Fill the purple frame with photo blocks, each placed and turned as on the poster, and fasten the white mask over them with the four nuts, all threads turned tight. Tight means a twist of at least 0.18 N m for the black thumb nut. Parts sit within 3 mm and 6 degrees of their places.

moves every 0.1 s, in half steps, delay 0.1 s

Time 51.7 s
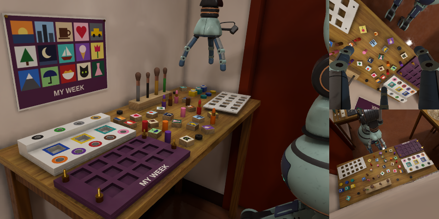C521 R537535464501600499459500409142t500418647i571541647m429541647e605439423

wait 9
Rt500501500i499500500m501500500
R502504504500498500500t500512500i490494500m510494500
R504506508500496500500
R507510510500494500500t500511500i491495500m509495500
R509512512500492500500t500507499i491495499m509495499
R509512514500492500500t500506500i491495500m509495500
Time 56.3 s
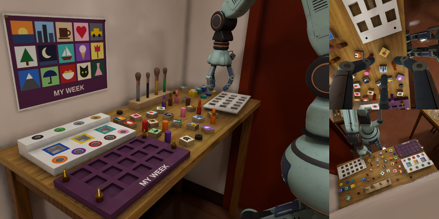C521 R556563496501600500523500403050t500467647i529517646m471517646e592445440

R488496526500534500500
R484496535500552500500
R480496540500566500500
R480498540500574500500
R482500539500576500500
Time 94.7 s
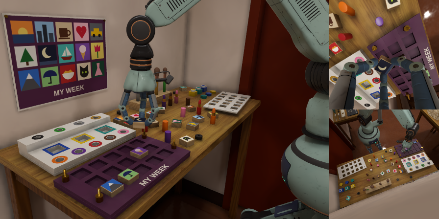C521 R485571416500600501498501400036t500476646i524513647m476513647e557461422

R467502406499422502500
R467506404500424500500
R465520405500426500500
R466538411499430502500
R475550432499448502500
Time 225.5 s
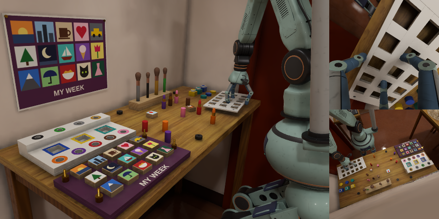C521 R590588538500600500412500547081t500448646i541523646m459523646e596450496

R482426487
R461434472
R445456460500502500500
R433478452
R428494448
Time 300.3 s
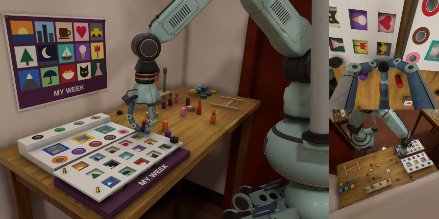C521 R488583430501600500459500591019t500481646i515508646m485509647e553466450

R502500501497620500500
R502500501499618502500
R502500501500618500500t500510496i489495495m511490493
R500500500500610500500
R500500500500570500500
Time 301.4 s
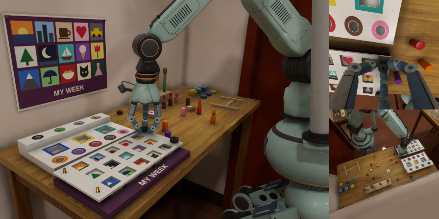C521 R489583430500600500584500554020t500481646i514509646m483509647e553466451

R500500500500450500500t500497500i502502500m498501500
R500500500500406500500t500495500i503502500m497502500
R500500500502386501500
R500500500502382501500t500498500i503501500m497502500
R500500500503382500500i503501500
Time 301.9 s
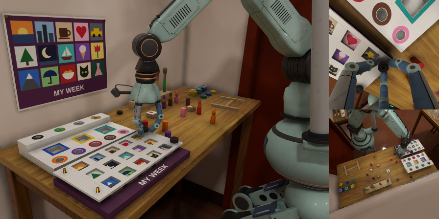C521 R489582430500600500528500596029t500476646i517511646m480511647e553466451

R500500500501382498500i503501500m499501499
R500500500500382500500
R500500500500382500500i502500500
R500500500500384500500
R500500500500384500500
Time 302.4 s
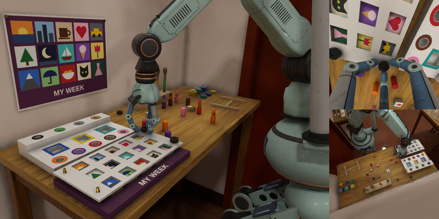C521 R489582430501600500426500567032t500476646i520512646m479512646e553466450

R500500500502382501500
R500500500502384501500
R500500500502382501500
R500500500501382498500
R500500500501384498500
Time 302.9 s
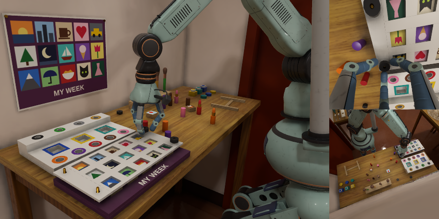C521 R489582430500600500407500463032t500476646i521512646m479512646e553465451

R500500500502384501500
R500500500502384501500
R500500500501382498500
R500500500501382498500
R500500500502382501500
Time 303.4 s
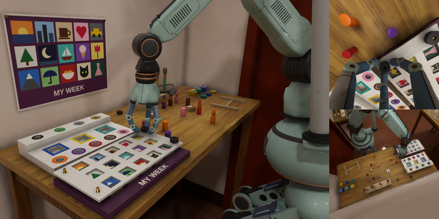C521 R489582430500600500493500400032t500476646i521512646m479512646e553466451

R500500500502382501500
R500500500500384500500
R500500500500384500500
R500500500502382501500
R500500500502382501500
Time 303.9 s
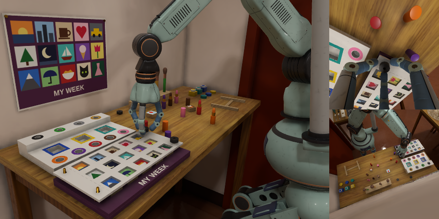C521 R488582430500600499586500450032t500476646i521512646m479512646e553466451

R500500500502390501500
R500500500500432500500
hold
hold
hold
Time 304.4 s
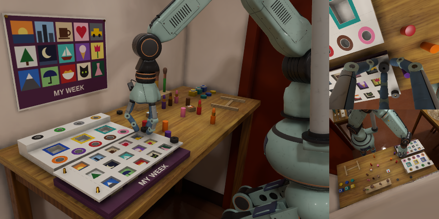C521 R489582430500600499599500512032t500476646i521512646m479512646e553466451

Rt500505500i496498500m504498500
hold
Rt500505500i496498500
Rt500505500i496498500m504498500
Rt500503500i496498500m504498500
R502500501t500499500i496498500m499500500
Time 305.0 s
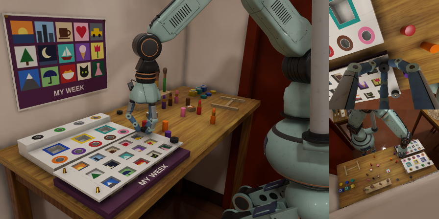C521 R488582430500600499599500511022t500481647i516510647m482510647e553466451

Rt500502499i499500499m501499499
Rt500506497i496497497m506496497
Rt500510496i492495496m511494495
R500500500
Ri493496497
hold
R500500500500526500500
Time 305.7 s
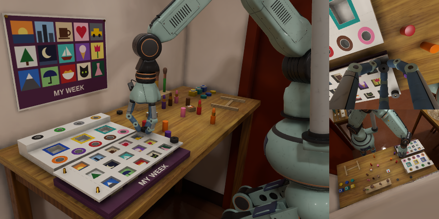C521 R489582430500600499599500511020t500482646i514508646m483509646e553466451

R500500500500574500500
R500500500500606500500
R500500500498616499500i491497496m509493495
R500500500498618499500t500509496i490496495m511492494
R499500502500618500500i488495494m511491494
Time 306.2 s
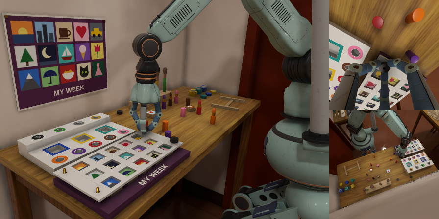C521 R489582430500600499576500436019t500483646i515508646m484511646e553465451

R500500500500618500500t500510496m512490494
R500498500499620502500t500509496
R499500502497618500500i487495494
R497500500498616499500
R497500500498620499500
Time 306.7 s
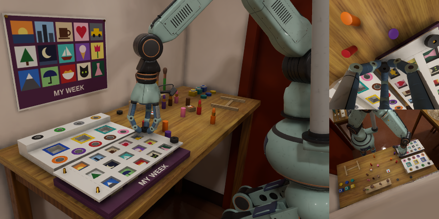C521 R489583430500600500476500403019t500484646i515508646m484511647e553465451

R496500502500620500500
R497500503500618500500
R497500503499618502500m510489494
R497500503499618502500i485497493
R497500503498618499500
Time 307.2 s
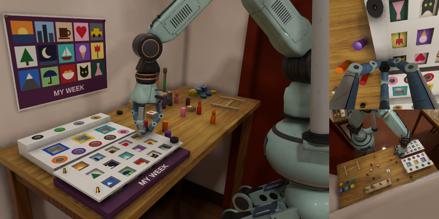C521 R489583429500600501402500480019t500483646i516507646m485510646e553466450

R499500504498618499500
R499500504500620500500
R499500504500618500500
R501500506499618502500
R501500506499618502500
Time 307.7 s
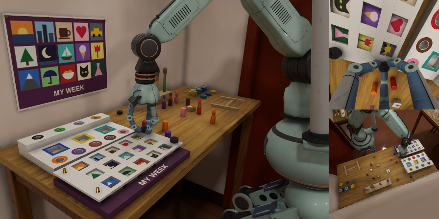C521 R488583429501600500440500580019t500482647i515507646m484509646e553466450

R501500506498618499500
R502500504498618499500
R502500504500618500500
R502500504500618500500i487498495m510491494
R502500501500618500500
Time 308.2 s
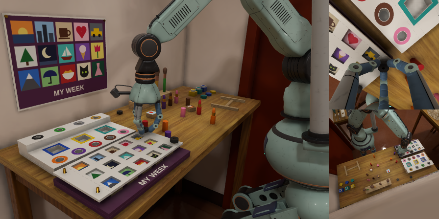C521 R488583430500600500546500589019t500482647i514507646m484508647e553466451

R502500501500592500500
R502500501500544500500t500511495m512492493
R502500501500510500500t500510496i491498495m511493494
Ri491498496
Ri490497495m512492494
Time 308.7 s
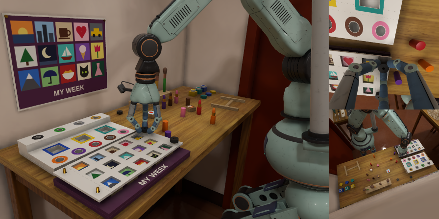C521 R488583430500600500585500553019t500482647i514508646m482508647e553466451

Rt500505498i495498498m506496497
Rt500500499i499500500m500499500
R503498500500472500500t500498500i502501500m498501500
R501498498500424500500t500496500i503502500m496502500
R500500500501392498500t500495500i506504500m496504500
R500500500503384500500
R500500500502382501500m500502500
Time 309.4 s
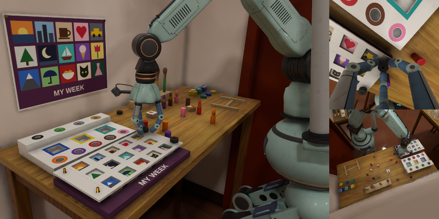C521 R489582430501600500539500592029t500477647i518511646m478511647e553466451

R500500500500382500500
R500500500500384500500
R500500500500382500500t500501500
R500500500500382500500
R500500500502382501500
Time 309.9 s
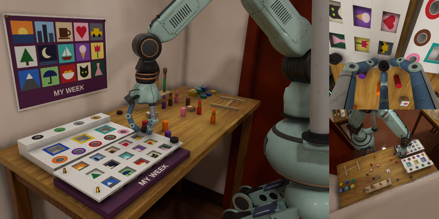C521 R489582430500600500435500576032t500475647i521512646m479512647e553466451

R500500500502382501500
R500500500501382498500
R500500500501382498500
R500500500502382501500
R500500500502382501500
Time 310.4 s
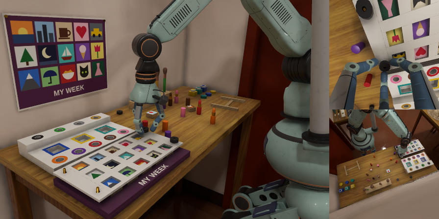C521 R489582430500600500403500474032t500476647i521512646m479512647e553466450

R500500500501382498500
R498500499501382498500
R500500500500382500500
R500500500502382501500
R500500500502384501500
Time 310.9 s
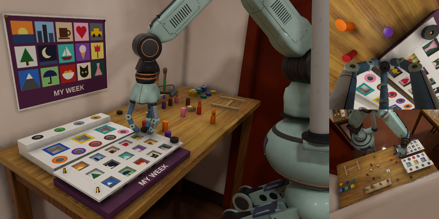C521 R489582430500600500482500402032t500476647i521512646m479512647e553466451

R500500500500384500500
R500500500500382500500
R500500500502382501500
R500500500502384501500
R500500500502382501500
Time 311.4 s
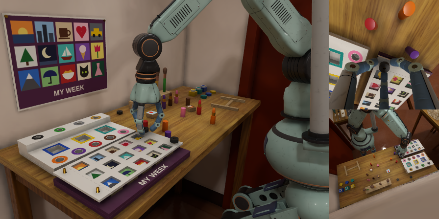C521 R489582430500600500580500440032t500476647i521512646m479512647e553465451

R500500500502382501500
R500500500500410500500
R500500500500458500500
R500500500500488500500
hold
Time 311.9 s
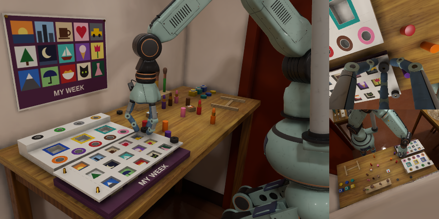C521 R489582430500600499599500511032t500476647i521512646m479512647e553466451

hold
Rt500506500i496497500m505497500
hold
Rt500506500
Rt500506500i496498500m501500500
Rt500501499i496498500
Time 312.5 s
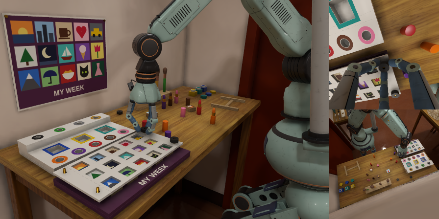C521 R489582430500600499599500512024t500481647i517510646m482510647e553466451

Ri496498500
R502500501t500505498i498498499m505497498
Rt500509497i494496497m509494496
Rt500511496i493496495m511493495
Ri492495495
Rt500511495i491494495m512493494
Rt500512495i490494495m513492494
R500498500500528500500i489494494m513492493
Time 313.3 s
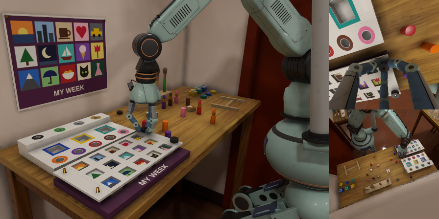C521 R489582430500600499599500512020t500483647i515509646m483510647e553466451

R500498500500576500500
R500500503500606500500i489493494
R502498501498616499500m512491493
R500498500498618499500
R499500502500618500500
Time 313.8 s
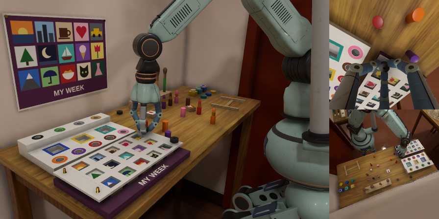C521 R489582430500600499576500435020t500483647i515509646m483510647e553465451

R500498500500618500500
R500498500498618499500
R499500502498618499500
R499500502500618500500
R500498500499618502500
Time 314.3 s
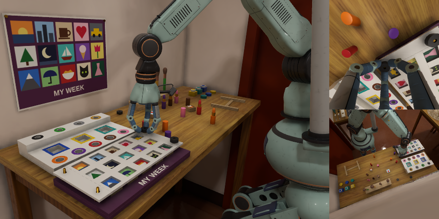C521 R489583430500600500475500403019t500484647i516509646m484511646e553466451

R500498500497618500500
R499500502497618500500i486494493m510490494
R497500500500618500500
R497498500500618500500
R499500502497618500500
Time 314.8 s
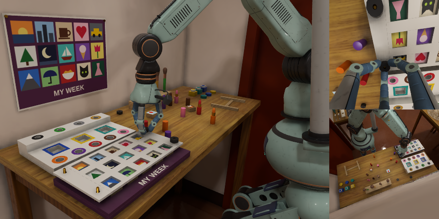C521 R489583430500600501402500481019t500483647i517508646m485509646e553466450

R497500503497618500500
R497500503500618500500
R497500503500618500500i485495493m510493495
R497500503500618500500
R497500503500618500500
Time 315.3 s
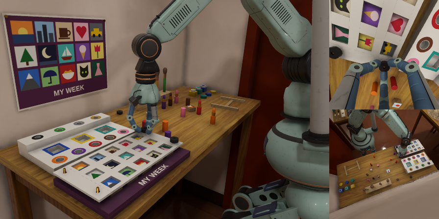C521 R489583429501600500440500580019t500483647i516508646m484508646e553466450

R499500504499618502500
R499500504499620502500
R499500504500618500500
R500500503500618500500
R500500503500618500500i488494494m512495495
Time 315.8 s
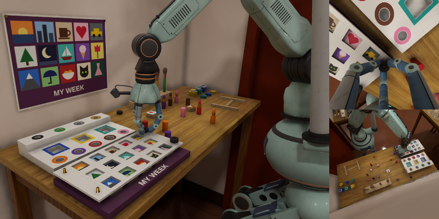C521 R488583429500600500546500589019t500483647i515509646m483508646e553466451

R500500503500590500500
R500500503500542500500
R502500504500512500500
hold
hold
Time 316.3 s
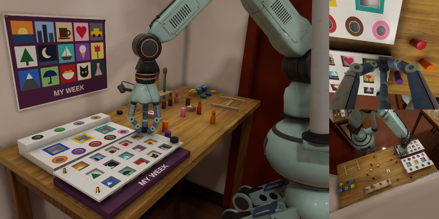C521 R488583429500600499585500553019t500483647i515509646m483509647e553466451

R500500500500500500500
hold
hold
Rm513494494
R500500500500500500500
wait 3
R500498503500498500500t500508497i491495496m509496496
R502498504501488498500t500502499i497498499m503499499
R502498504503446500500t500499500i501501500m499501500
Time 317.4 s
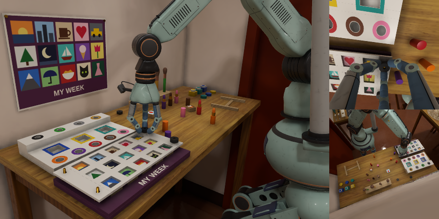C521 R488582429500600499584500554020t500483647i515509646m483509647e553466451

R500498503502404501500t500497500i503502500m498502500
R502500501500386500500t500495499i505503500m496504500
R500500500500384500500t500494499i506503500
R500500500502382501500t500495498i504501500m498502499
R500500500502382501500t500497499
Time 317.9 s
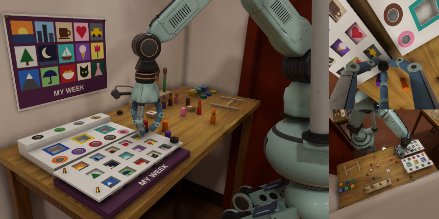C521 R488582430500600500507500600032t500476647i520512646m478512647e553466451

R501500498500382500500t500500499m501500500
R500500500501382498500t500501500
R500500500502384501500
R500500500500382500500t500501501
R500500500501382498500
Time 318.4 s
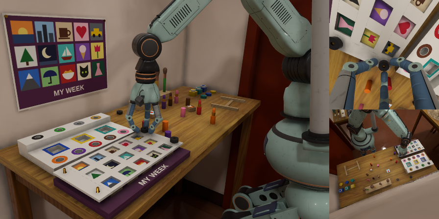C521 R489582430500600500413500550033t500475646i521512646m479512647e553466451

R500500500502382501500
R500500500502382501500
R500500500500382500500
R500500500501384498500
R500500500503382500500
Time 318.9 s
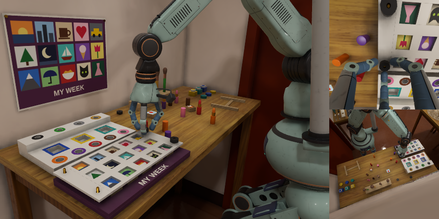C521 R489582430500600500418500443032t500476647i521512646m479512647e553466451

R500500500502382501500
R500500500500382500500
R500500500500382500500
R500500500502382501500
R500500500502382501500
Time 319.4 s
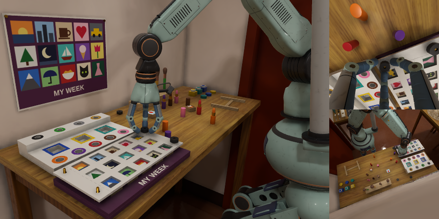C521 R489582430500600500515500401032t500476647i521512646m479512647e553465451

R500500500503382500500
R500500500503382500500
R500500500500382500500
R500500500500382500500
R500500500502390501500
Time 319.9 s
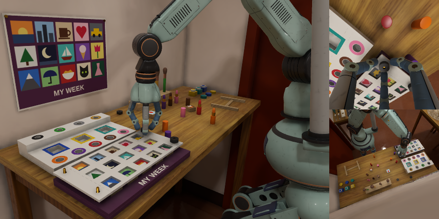C521 R489582430500600499596500471032t500476647i521512646m479512647e553465451

R500500500500432500500
R500500500500476500500
hold
hold
Rt500506500i496498500m505497500
hold
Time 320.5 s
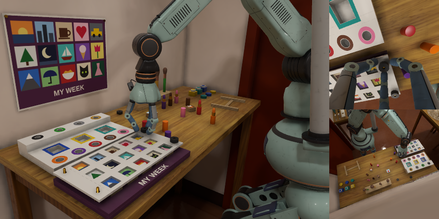C521 R489582430500600500599500512032t500476647i521512646m479512647e553466451

Rt500506500i496498500
Rt500506499i496498500m501499499
Rt500501499i496498500
Ri496498500
Rt500505498i496498498m506496498
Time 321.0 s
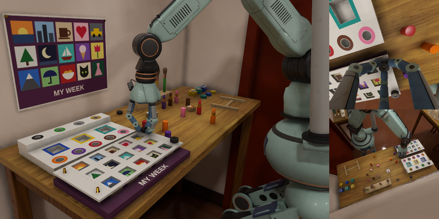C521 R488582430500600500599500512022t500482647i516509647m482511647e553466451

Rt500513495i487493493m516491493
Rt500517492i482490488m521488488
Ri482490489
R500500500500508500500t500516492m519487488
R500498500500542500500i482490489
R500498500500578500500t500516492m519487488
R500498500498594499500i481489488m520486487
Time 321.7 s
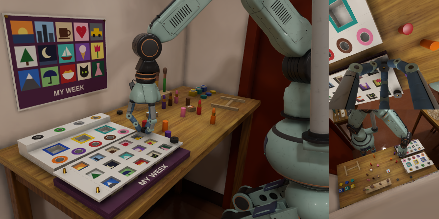C521 R488582430500600500600500498019t500484646i515508646m484510646e553466451

R500498500498598499500t500518491i479488487m521485486
R500498500500600500500t500520489i477487485m524484484
R500498500500600500500t500521489i476487484m525483483
R498498499499600502500
R497498500499600502500
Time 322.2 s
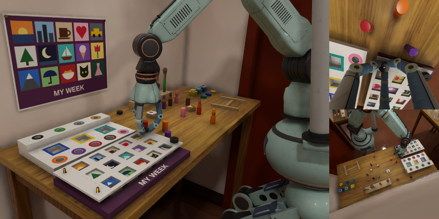C521 R489582430500600500559500419018t500484646i515508646m484511646e553465451

R497498500498598499500t500520489i475487483m524482482
R497498500498596499500
R497498500500586500500
R497498500500572500500
R497498500499566502500
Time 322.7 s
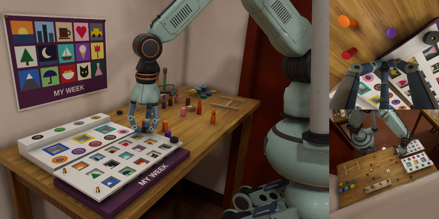C521 R489583430500600501473500404018t500485646i515508646m484511646e553466450

R496498502499564502500
R497498503500564500500
R499498502500564500500
R499498502500564500500i474488483m524481483
R499498502497566500500
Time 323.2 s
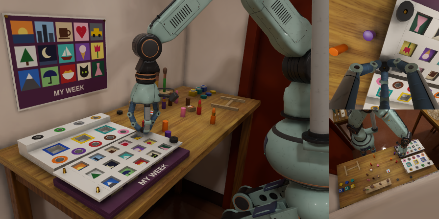C521 R489583430500600501426500432018t500485646i515508646m484511646e553466450

R500498503497566500500
R502498501500564500500
R502498501500564500500
R502498501500564500500
R502498501500564500500
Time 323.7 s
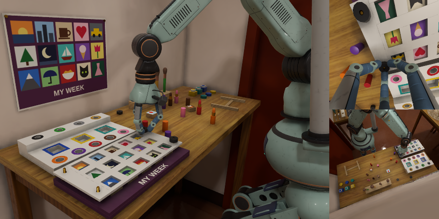C521 R488583430500600500400500494018t500485646i515508646m484511646e553466450

R502498501500564500500i474488483m523480482
R500498500500566500500
R500498500497564500500
R500498500499546502500m521478483
R500498500500530500500
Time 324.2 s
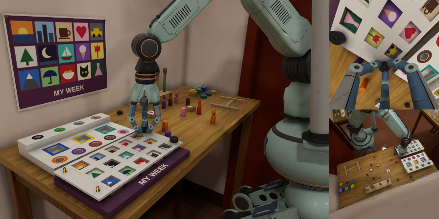C521 R489583430500600500414500552018t500484646i515508646m486512646e553466450

R500500500500494500500
Ri473490483m519476483
hold
hold
hold
R500500500500510500500
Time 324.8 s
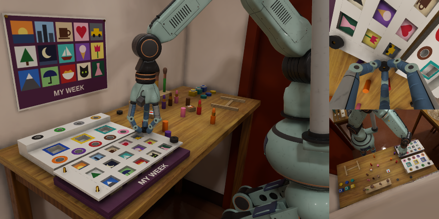C521 R489583430500600500417500555018t500484646i515508646m485511646e553466450

R500500500500520500500
R500500500500524500500
R500500500500522500500
R500500500500516500500i473491483m519476483
R500500500500496500500
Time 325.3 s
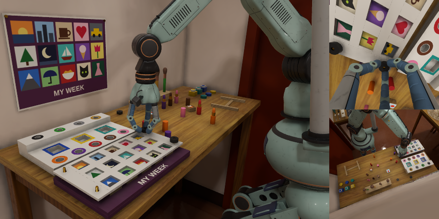C521 R489583430501600500426500567018t500484646i515507646m486511646e553466450

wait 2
Rm519475483
hold
Rt500515493i481493490m514482489
Rt500505498i494498498m504494498
Rt500499500i501501500m499501500
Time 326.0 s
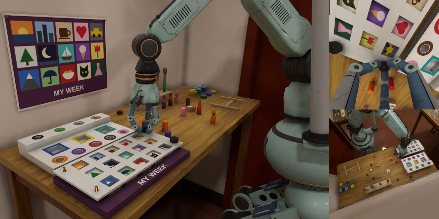C521 R489583430501600500424501565018t500483647i515508646m485511646e553466451

Rt500497500i503502500m497502500
Rt500494500i504503500m495502500
Rt500481499i516510500m483508500
Rt500470499i524515500m474513500
Rt500464499i531519500m468517500
